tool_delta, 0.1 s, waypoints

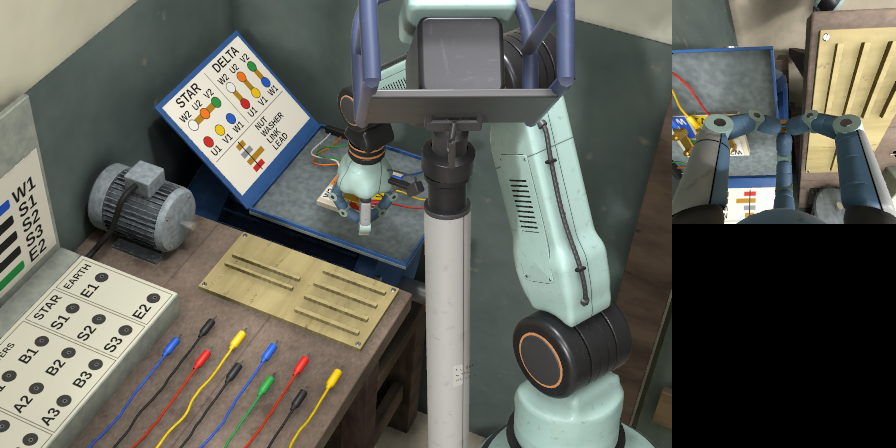R 64 1267 1387, -1 100 0, -86 -1 -52, 8, tips 0 -12 132, 10 5 132, -11 6 132. Base. Camera 1344, 1 67 74, 100 -2 0

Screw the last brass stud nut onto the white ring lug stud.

R441482503500499476492t500503498i495497496m505497496 B500500500
